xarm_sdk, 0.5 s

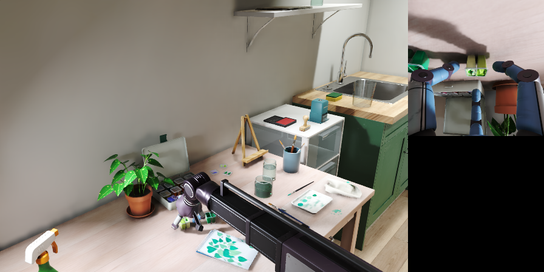R 842 -127 36, 53 -17 -83, 66 70 28, 66, tips 0 -41 147, 36 21 146, -35 21 147. Camera -3 564 803, 67 -64 -38, -70 -72 -2
arm.set_servo_cartesian([841.5, -126.8, 35.6, 161.6, 28.8, 127.4])
arm.set_gripper_position(396)
arm.move_thumb(0.0, -41.2, 146.9)
arm.move_index(35.6, 20.7, 146.4)
arm.move_middle(-35.1, 20.6, 146.5)

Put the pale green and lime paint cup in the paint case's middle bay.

arm.set_servo_cartesian([841.5, -126.8, 35.3, 161.6, 28.9, 127.4])
arm.set_gripper_position(230)
arm.move_thumb(0.0, -24.8, 147.0)
arm.move_index(23.7, 13.6, 146.4)
arm.move_middle(-23.1, 13.1, 146.6)
